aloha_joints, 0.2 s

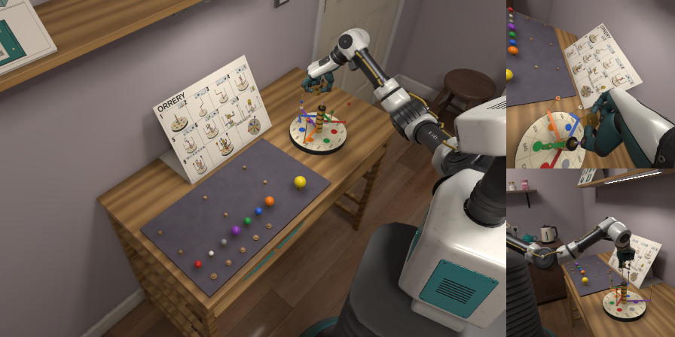R joints 46 53 67 68 -91 -42, 511 -562 1018, 1 0 -100, 88 48 1, 13, tips 17 27 107, 17 65 108, 7 45 63, -10 43 56, -22 42 51. Torso joints 353. Base. Camera 161 554 1902, 32 -59 -75, -88 -48 0
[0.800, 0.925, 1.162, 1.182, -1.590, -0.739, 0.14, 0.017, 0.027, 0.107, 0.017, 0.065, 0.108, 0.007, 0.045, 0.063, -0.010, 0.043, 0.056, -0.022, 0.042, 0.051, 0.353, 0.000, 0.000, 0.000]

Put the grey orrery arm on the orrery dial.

[0.799, 0.925, 1.167, 1.182, -1.591, -0.736, 0.00, 0.018, 0.047, 0.097, 0.021, 0.046, 0.097, 0.007, 0.044, 0.063, -0.010, 0.042, 0.056, -0.021, 0.042, 0.051, 0.353, -0.013, -0.020, 0.000]
